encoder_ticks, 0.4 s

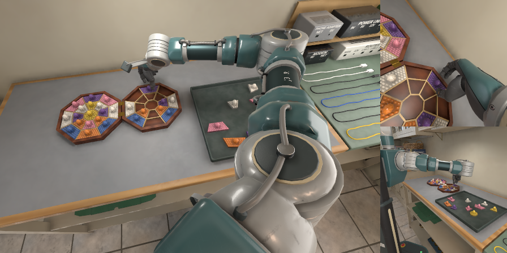R joints 71 68 -80 101 52 -57 56, 586 -316 853, 2 3 -100, 98 -20 1, 37, tips 15 22 124, 24 74 125, 6 73 125, -10 41 61, -22 40 56. Torso joints 635. Base. Head -46 57. Camera 102 -55 1343, 37 -39 -84, -72 -69 0
2850,2819,1133,3203,2635,1400,2687,37,15,22,124,24,74,125,6,73,125,-10,41,61,-22,40,56,635,0,0,2048,1524,2699

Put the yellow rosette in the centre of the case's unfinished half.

2840,2970,1147,3308,2719,1461,2552,37,15,21,124,24,72,125,6,73,124,-10,40,65,-21,39,59,635,0,0,2048,1525,2699
